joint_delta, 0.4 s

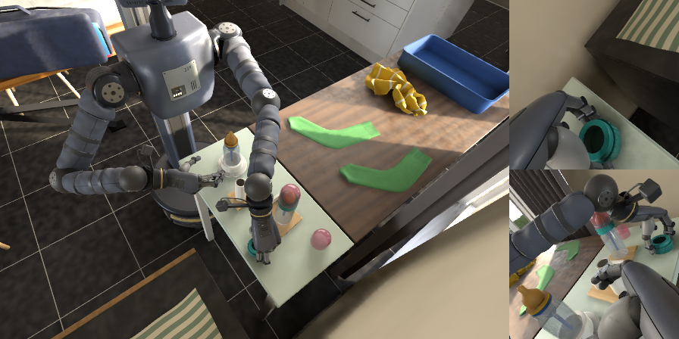R joints 14 50 -12 127 93 -51 46, 423 -100 118, -24 90 -37, 97 26 -1, 82, tips 15 -2 124, 23 95 126, 6 95 126, -10 40 66, -21 39 59. L joints 84 -10 -83 37 66 -60 28, 694 -114 19, -7 2 -100, -92 39 7, 56, tips 15 -10 124, 24 -80 126, 6 -81 125, -10 -40 66, -21 -39 60. Torso joints 551. Base. Camera 868 -313 825, -41 38 -83, 62 78 5

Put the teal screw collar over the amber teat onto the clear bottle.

R500500500500500500500499t500500500i500500500m500500500r500500499l500500499 L500499500499500500500480t503457489i498520496m500520495r500500496l501499495 B500500500
